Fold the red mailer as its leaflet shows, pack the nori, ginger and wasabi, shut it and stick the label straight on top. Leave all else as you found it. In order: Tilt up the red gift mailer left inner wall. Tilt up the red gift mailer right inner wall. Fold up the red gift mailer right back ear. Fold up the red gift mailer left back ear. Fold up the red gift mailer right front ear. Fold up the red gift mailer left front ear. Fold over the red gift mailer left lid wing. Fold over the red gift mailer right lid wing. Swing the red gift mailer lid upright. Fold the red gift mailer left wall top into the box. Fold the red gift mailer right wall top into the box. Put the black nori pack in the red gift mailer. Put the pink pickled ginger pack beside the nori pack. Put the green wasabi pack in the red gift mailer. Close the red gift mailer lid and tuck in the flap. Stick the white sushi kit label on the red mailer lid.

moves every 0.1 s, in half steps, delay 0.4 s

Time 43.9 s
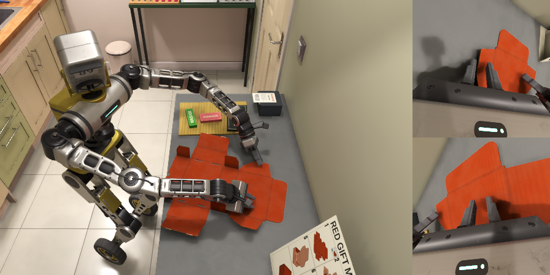C546 R546758415565573523477547415023e439711406 L559756463543573448476453415023e488710546

L484496443499500501500
L484508443
L486524450
L488534456
L490544466
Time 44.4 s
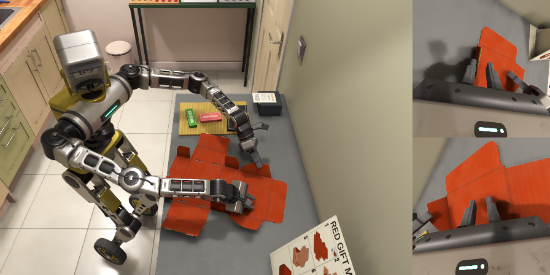C546 R546758414565573522477546415024e439711406 L556748452544573448476454415023e490706539

L494546476
L496530487
L497516494
hold
R500510506503500503500
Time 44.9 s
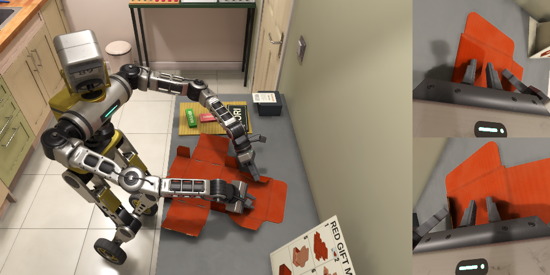C546 R546758414565573522477546415024e439711406 L553755440544573448477453415023e489709528

hold
hold
R492470494
R486436480e482474446
R480434447e478470439 Le499498499
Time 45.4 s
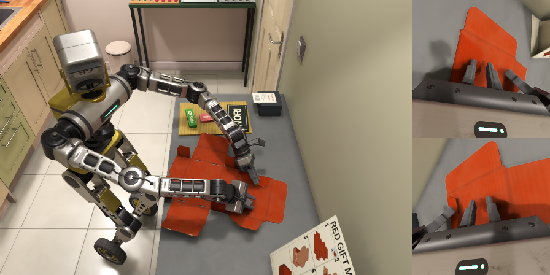C546 R546758414565573522476546415024e439711406 L553757439544573448476453415022e489710527

R474462426
R474484412
R475500410500500500500
R481524425
R487548446
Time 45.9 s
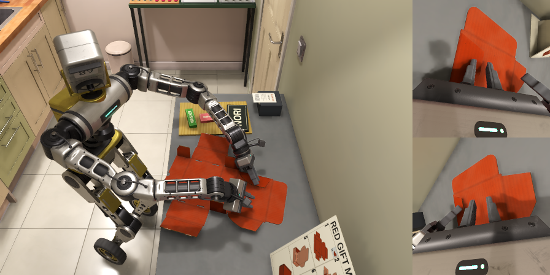C546 R542748407564573522476547415024e436707397 L552757438544573447476453415022e489710527

R495556477
R501546504
R508514523
R511482531
R513466540
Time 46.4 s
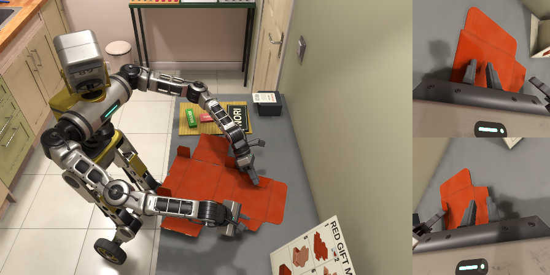C546 R537751388564573523476547415024e431709390 L552757438544573447476453415022e489710527

R514466544
R517472550
R517482553
R517496556e512492519
R517508556e512496522
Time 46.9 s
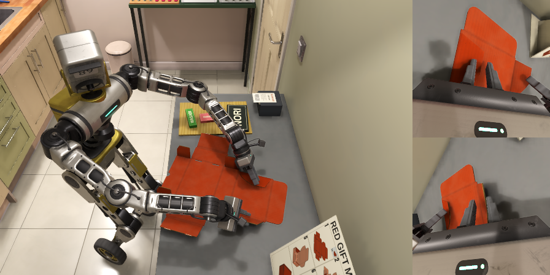C546 R539751394564573522476547415024e432710391 L552757438544573447476453415022e489710527

R516520549
R514532544
R510544534
R508548526
R504532513
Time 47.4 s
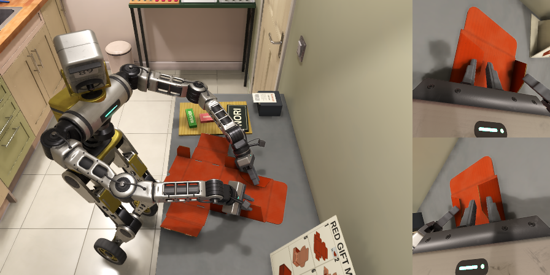C546 R543749408564573522476546415024e435708396 L552757438544573447476453415022e489710527

hold
R500514506
hold
hold
R498478486 L500478511500502503500
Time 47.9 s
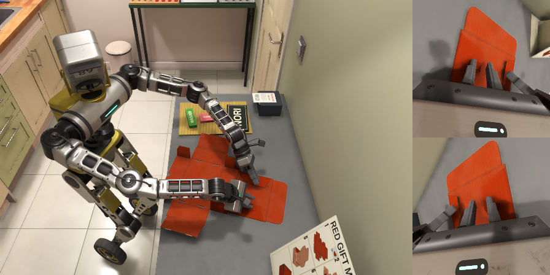C546 R545757414565573522476546415024e437711402 L553757438544573447476453415022e489710527

R492444466 L504444527
R485428437497502500500 L516428551504500499500
R476438429491500503500 L514438567509502497500
R470450440484492507500 L502450572514510495500e503464558
R464456465480482508500 L481458570517518492500
R456470492480474508500e480472464 L455472562514526492500
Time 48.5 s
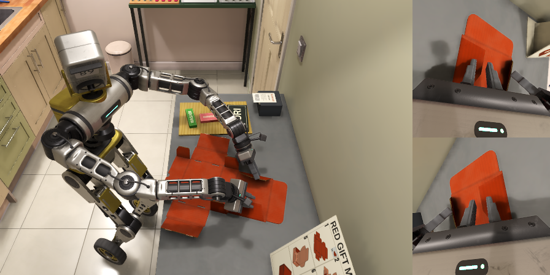C546 R544750409564573522476546415024e437709399 L553750442543573447476453415022e490707530

R453482509483470508500e477484467 L439486555509532492500
R453488517486466508500e479490473 L432494551506536492500
R453492520486466508504e484492477 L428496546504536493497
R454492521486466508500e486496483 L425498541506536494500
R456492523486466508508e486494485 L424502533507538493497
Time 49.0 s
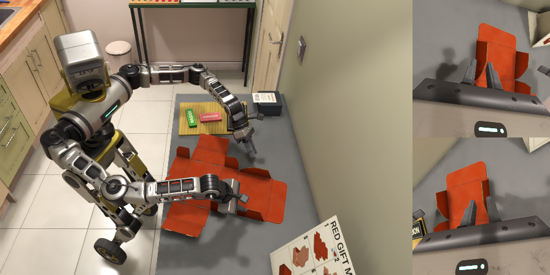C546 R534738399557580519487531406024e432701388 L548738460541577450460466415022e489700547

R458496526486466508500 L423504529507538493500
R460500527487466510508 L422504525506536494497
R462504533487466510500 L422506525506536494500
R464504534486466508509 L423506526506536492496
R465504536486466508500 L423504526506536492500
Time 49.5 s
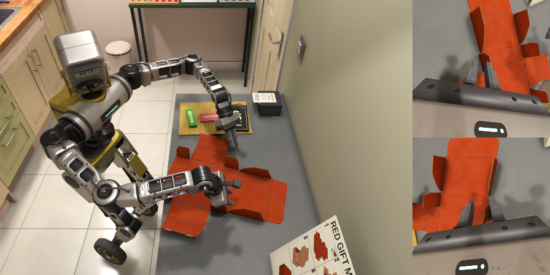C546 R521735405544587523516518403034e427699382 L528738471528577443431475432016e482699567

R464504534486466508508 L423504526507536493500
R465506536486466508500 L423506526507536493500
R467506535486468508509 L420506526507536493497
R465504536486468508500 L420506526506536494500
R464504534486466508508 L424506525506536494495
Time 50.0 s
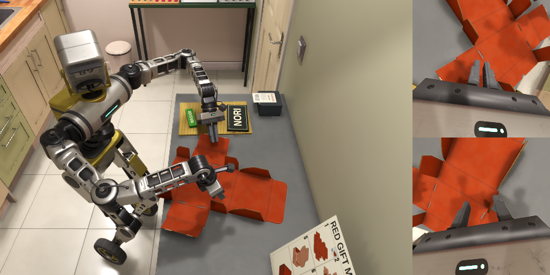C546 R511736414530593523546507411058e426698382 L506738478514579440411484458009e475699578

R465506536487466510500e511490512 L426508521506536492500
R468510539487466510508e514488515 L426514512506536492500e491490508
R473514545486466508500 L429520504507536493500e501496501
R478520549486466508506 L432522495507536493500
R484528559486466508500 L434532488506534494500
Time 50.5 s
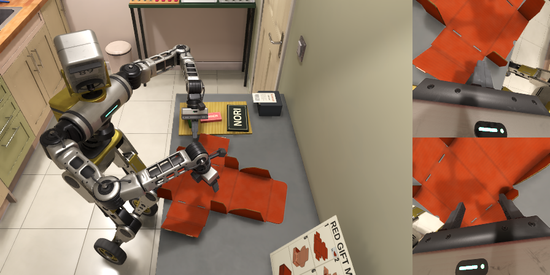C546 R501737423516597517571501429076e428696383 L485740485500582443401492489000e468698586

R488536566486466508507 L441538482506530494500
R490540570486466508500 L461540474504518496500
R493538565487470507500 L481540468501506499500
R498524541493482504500 L493524479
L497508491
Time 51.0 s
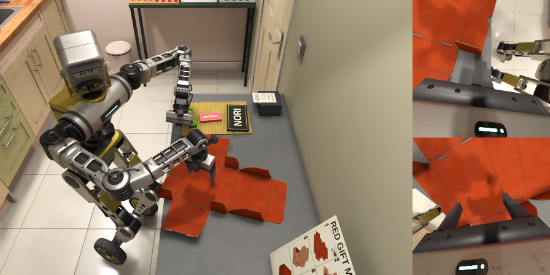C546 R495743437505600507590499456096e433695390 L466747484488586450402499522000e469699585

hold
L500500500
R500506500
R500538503500498500500 L504500499
R499568501 L509500497
